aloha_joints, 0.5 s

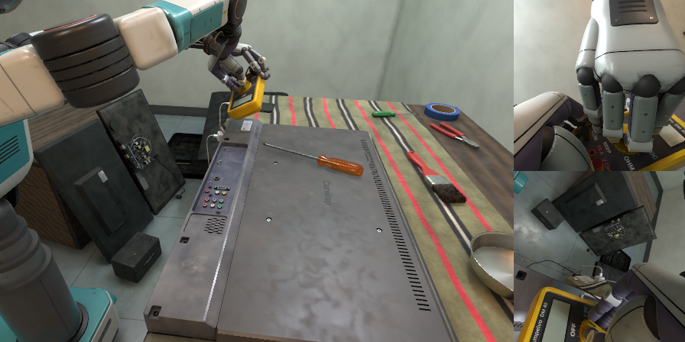R joints 119 -12 -87 58 116 -69 -92, 548 285 933, 53 26 -80, -78 52 -35, 7, tips 15 36 121, 21 58 122, 4 60 122, -13 57 120, -28 57 107. L joints -22 87 44 117 92 -31 11, 566 333 927, 43 -32 -85, -83 23 -51, 80, tips 16 -2 123, 21 -98 121, 4 -96 123, -13 -96 120, -28 -94 102. Torso joints 196. Camera 647 -491 1193, -5 83 -55, 100 8 3
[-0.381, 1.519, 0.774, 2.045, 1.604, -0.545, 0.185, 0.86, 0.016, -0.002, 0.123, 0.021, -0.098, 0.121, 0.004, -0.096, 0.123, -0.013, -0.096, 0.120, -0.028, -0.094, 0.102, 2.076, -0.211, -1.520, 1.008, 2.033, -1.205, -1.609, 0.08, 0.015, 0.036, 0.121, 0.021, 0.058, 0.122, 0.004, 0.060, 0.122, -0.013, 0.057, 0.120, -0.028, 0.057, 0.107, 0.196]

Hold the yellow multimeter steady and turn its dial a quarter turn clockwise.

[-0.379, 1.516, 0.777, 2.046, 1.608, -0.548, 0.182, 0.70, 0.016, -0.052, 0.110, 0.021, -0.077, 0.124, 0.005, -0.076, 0.123, -0.013, -0.084, 0.121, -0.027, -0.094, 0.103, 2.068, -0.080, -1.567, 1.244, 1.981, -0.894, -1.216, 0.00, 0.018, 0.055, 0.113, 0.021, 0.046, 0.118, 0.004, 0.055, 0.120, -0.012, 0.052, 0.119, -0.028, 0.057, 0.107, 0.196]
